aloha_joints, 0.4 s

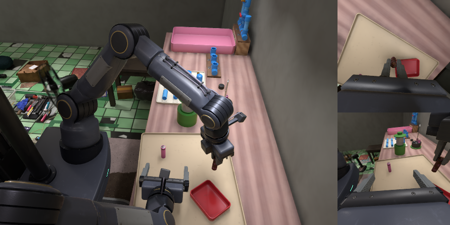R joints 3 34 5 116 65 52 39, 405 8 942, 0 93 -37, 100 0 0, 110. L joints -22 44 2 75 -30 66 -114, 563 63 946, 15 9 -98, 51 -86 0, 16. Torso joints 462. Base. Camera 452 -418 1587, -7 73 -68, 99 10 0
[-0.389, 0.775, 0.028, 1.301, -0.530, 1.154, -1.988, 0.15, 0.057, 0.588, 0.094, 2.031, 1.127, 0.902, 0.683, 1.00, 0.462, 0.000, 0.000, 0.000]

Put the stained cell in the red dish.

[-0.386, 0.775, 0.028, 1.300, -0.529, 1.154, -1.991, 0.07, 0.055, 0.589, 0.095, 2.029, 1.127, 0.900, 0.684, 1.00, 0.462, -0.015, -0.076, 0.000]
